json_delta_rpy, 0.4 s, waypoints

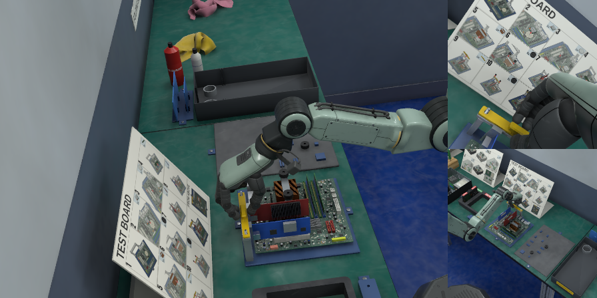R 706 170 102, 3 2 -100, 98 20 4, 16, tips 19 37 148, 31 72 150, 8 73 149, -13 52 68. Base. Camera 490 1070 991, 20 -77 -61, -98 -16 -12

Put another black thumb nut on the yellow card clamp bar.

{"arm": {"position": {"x": 0.1, "y": 0.1, "z": 11.4}, "grip": 0.19, "thumb": {"thumb_x": 1.0, "thumb_y": -2.5, "thumb_z": 0.0}, "index": {"index_x": 0.0, "index_y": 3.7, "index_z": 0.0}, "middle": {"middle_x": 0.0, "middle_y": 3.5, "middle_z": 0.4}, "ring": {"ring_x": 0.1, "ring_y": -2.8, "ring_z": 10.8}}}
